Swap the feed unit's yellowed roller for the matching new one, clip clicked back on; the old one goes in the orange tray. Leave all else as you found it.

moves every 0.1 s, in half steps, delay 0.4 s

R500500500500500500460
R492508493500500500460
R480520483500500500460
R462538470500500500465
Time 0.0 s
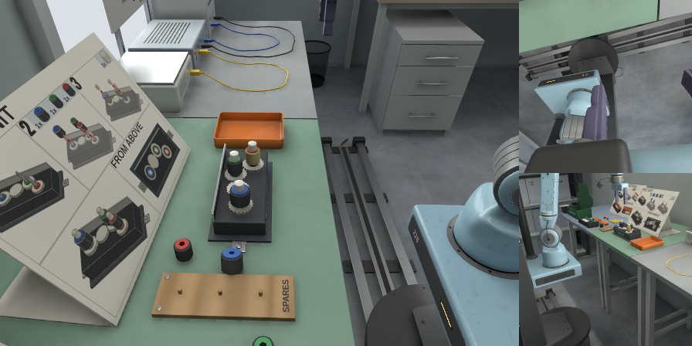C540 R534557416501600500503500600072e603497373

R447554457
R438564447
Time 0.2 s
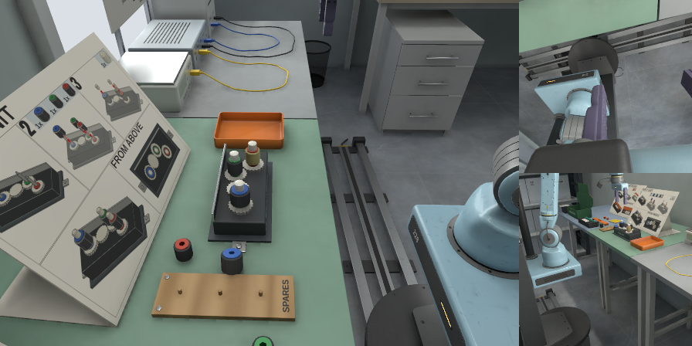C540 R534557416501600500503500600068e603497373

R433568444
R433568444499500502500
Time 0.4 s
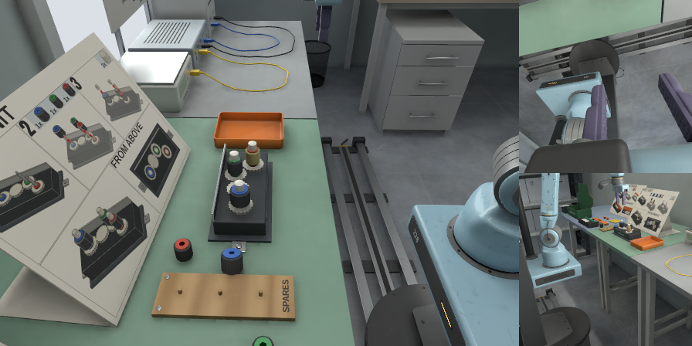C540 R531560413501600500503500600044e602497373

R433568444
R435566445
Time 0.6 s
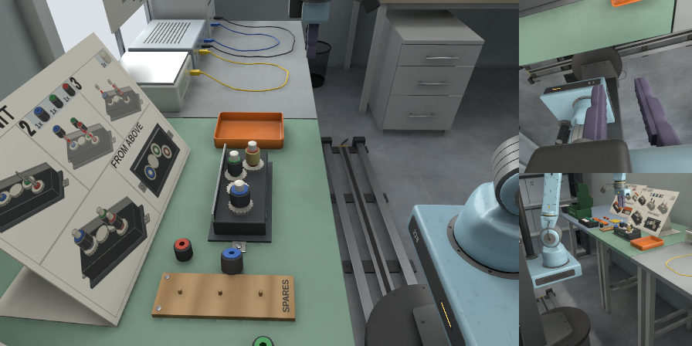C540 R525567408501600500503500600028e598498373

R434564447
R447552457
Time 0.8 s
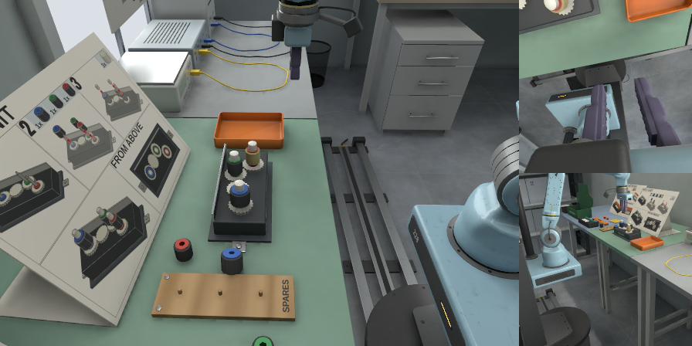C540 R517574402501600500503500600028e592500374

R463538469
R480520483
